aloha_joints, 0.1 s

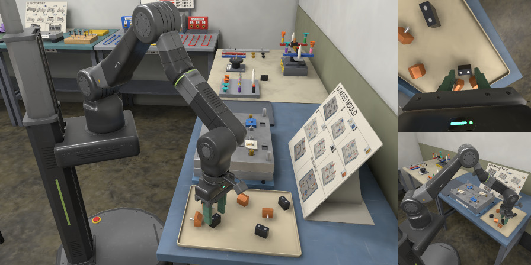R joints 58 61 65 0 54 0, 325 -557 41, 0 1 -100, -85 -52 0, 47. Torso joints 505. Base. Camera 104 -1207 687, 23 84 -49, 96 -28 -2
[1.020, 1.061, 1.140, -0.001, 0.945, 0.004, 0.42, 0.505, 0.000, 0.000, 0.000]

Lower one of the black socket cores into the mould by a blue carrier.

[1.020, 1.077, 1.141, -0.001, 0.928, 0.004, 0.42, 0.505, 0.000, 0.000, 0.000]
